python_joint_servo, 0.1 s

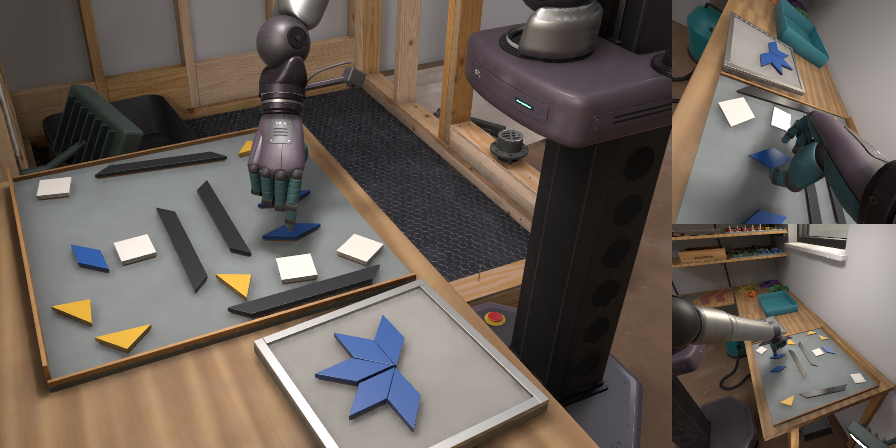R joints 61 70 60 110 -44 25 -52, 479 5 53, 0 0 -100, 44 90 0, 28, tips 14 17 124, 15 76 126, 6 43 74, -10 40 66, -21 39 59. Torso joints 692. Base. Camera 794 858 650, -34 -75 -57, -91 41 0
arm.servo_j([1.072, 1.221, 1.042, 1.921, -0.766, 0.437, -0.906])
arm.gripper.move(0.028)
arm.move_thumb(0.014, 0.017, 0.124)
arm.move_index(0.015, 0.076, 0.126)
arm.move_middle(0.006, 0.043, 0.074)
arm.move_ring(-0.010, 0.040, 0.066)
arm.move_little(-0.021, 0.039, 0.059)
torso.move(0.692)
base.move(0.000, 0.000, 0.000)

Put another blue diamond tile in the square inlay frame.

arm.servo_j([1.060, 1.242, 1.018, 1.913, -0.779, 0.419, -0.912])
arm.move_index(0.015, 0.077, 0.126)
arm.move_little(-0.021, 0.040, 0.059)
